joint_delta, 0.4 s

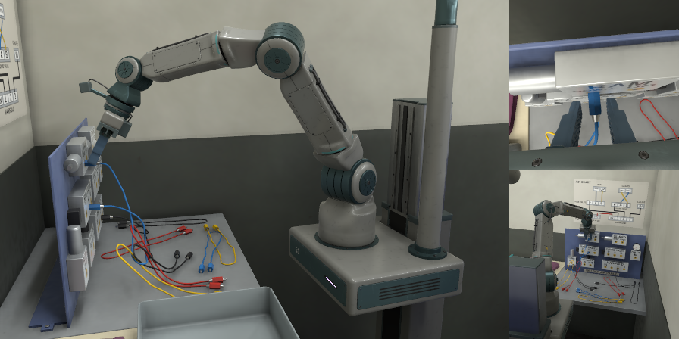R joints -23 31 -57 87 44 52 -38, 667 -145 323, 48 -4 -87, -9 -100 0, 28. Torso joints 520. Base. Camera 649 1034 555, -30 -92 -23, -95 31 -1

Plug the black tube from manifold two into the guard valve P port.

R560454526513513553341500
